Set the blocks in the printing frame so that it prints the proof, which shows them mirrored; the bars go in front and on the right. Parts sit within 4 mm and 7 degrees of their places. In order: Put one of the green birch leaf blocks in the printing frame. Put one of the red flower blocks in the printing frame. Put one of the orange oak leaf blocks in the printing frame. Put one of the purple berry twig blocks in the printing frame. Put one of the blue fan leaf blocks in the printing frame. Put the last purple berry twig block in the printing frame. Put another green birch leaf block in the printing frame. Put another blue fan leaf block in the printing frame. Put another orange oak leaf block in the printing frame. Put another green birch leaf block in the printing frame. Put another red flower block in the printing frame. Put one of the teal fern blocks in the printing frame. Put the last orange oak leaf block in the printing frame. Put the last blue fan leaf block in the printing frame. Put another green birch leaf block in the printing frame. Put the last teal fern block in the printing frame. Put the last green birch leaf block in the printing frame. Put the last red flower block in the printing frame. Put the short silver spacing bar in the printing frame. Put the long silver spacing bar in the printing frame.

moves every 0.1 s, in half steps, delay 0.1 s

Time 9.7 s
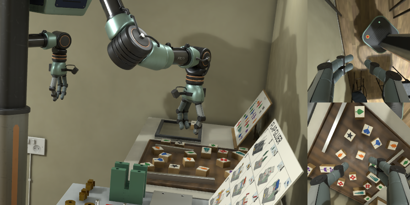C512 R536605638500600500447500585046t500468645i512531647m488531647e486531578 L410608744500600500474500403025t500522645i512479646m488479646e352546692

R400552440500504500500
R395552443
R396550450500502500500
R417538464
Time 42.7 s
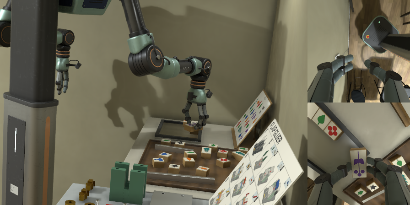C512 R550619726500600500576500435031t500476645i512524646m488524646e498554666 L408608778499600500492500400025t500522645i512479646m488479646e360546715

R465506626500434500500
R464506621502436499500
R466506614502438499500
R474504585502452499500
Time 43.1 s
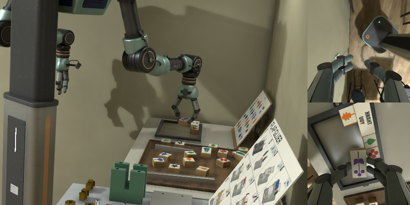C512 R543621751500600500597500474031t500476645i512524646m488524646e492554690 L408608778500600500492500400025t500522645i512479646m488479646e360546715

R484504554500470500500
R495516519500488500500
R499528506
R502532499
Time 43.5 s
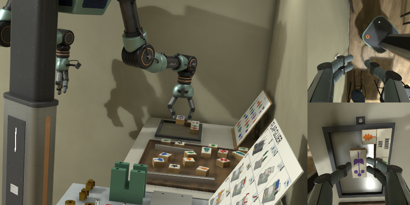C512 R541625758499600500599500488031t500476645i512524646m488524646e492552698 L408608778500600500492500400025t500522645i512479646m488479646e359546715

R501528502
R500520503
R498512501t500507498i500495499m500494499
R498504501t500502500i500498500m500498500
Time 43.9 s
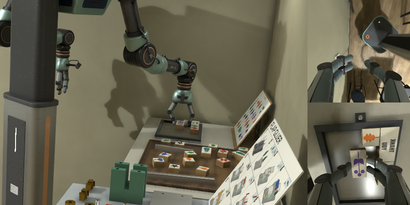C512 R542629759499600500599501488031t500476645i512524646m488524646e493551699 L408608778500600500492500400025t500522645i512479646m488479646e359546715

Rt500499500i500501500m500501500
R499498498499500496500t500498500i500502500m500502500
R497498497500498490500t500497500i500503500m500503500
R495494497499498480500t500497500i500504500m500504500
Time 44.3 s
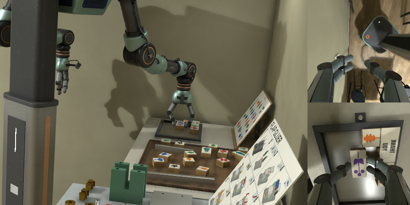C512 R542630759502600500599497488036t500474646i512526647m488526647e492552699 L408608778500600500492500400025t500522645i512479646m488479646e359546715

R492492496496500470500t500497500i500502500m500502500
R492490496494500464500i500501500m500502500
R496492498495500465500t500498500i500501500
R513494500498500476500
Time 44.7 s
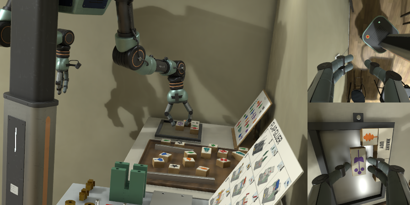C512 R541628758525597497596475489041t500470646i512529647m488529647e481554698 L408608778500600500492500400025t500522645i512479646m488479646e359546715

R530496502
R538498503
R534500501
R521498501
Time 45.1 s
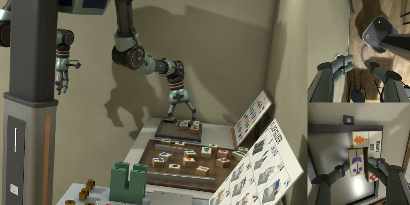C512 R548628759529596497595471489043t500470646i512529647m488529647e484553699 L408608778500600500492500400025t500522645i512479646m488479646e359546715

R510496500
R499492498
R493482498500500503500
R493452501503500516500
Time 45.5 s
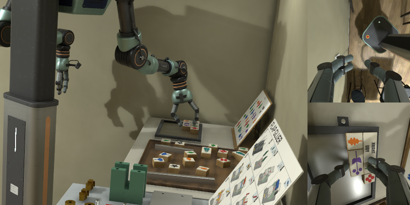C512 R549627759529596496595471489043t500469646i512529647m488529647e485553699 L408608778500600500492500400025t500522645i512479646m488479646e359546715

R497426503503500526500
R502440499502500522500
R500476497
hold
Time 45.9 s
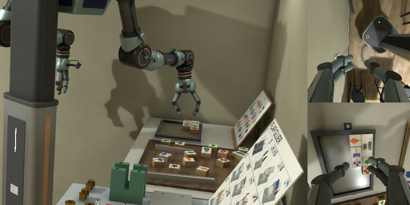C512 R548617759516599498598484489043t500469646i512529647m488529647e489552699 L408608778499600500492500400025t500522645i512479646m488479646e359546715

R497496500
B500499501
B497491511
B492477527
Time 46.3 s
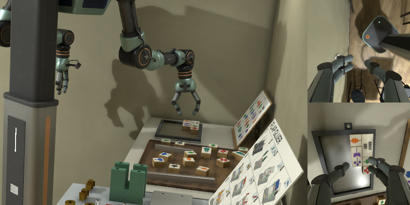C512 R548616760516599498598484490043t500469646i512529647m488529647e489552699 L407609777500600500493500400025t500522645i512479646m488479646e360546714

B487462544
B485454552
B485455550
B488465539
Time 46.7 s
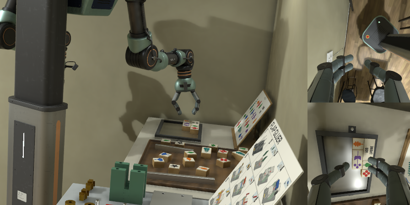C512 R549616761516599500599484502043t500469646i512529647m488529647e498552693 L407608760500600500506500400025t500522645i512479646m488479646e368546691

B494482521
R493500511500500500500
hold
R492498509
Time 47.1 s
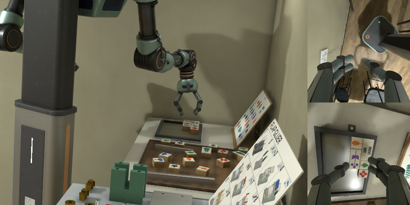C512 R549617763516599501599484506043t500469646i512529647m488529647e501552692 L407608756500600500510500400025t500522645i512479646m488479646e370546686

hold
hold
hold
hold
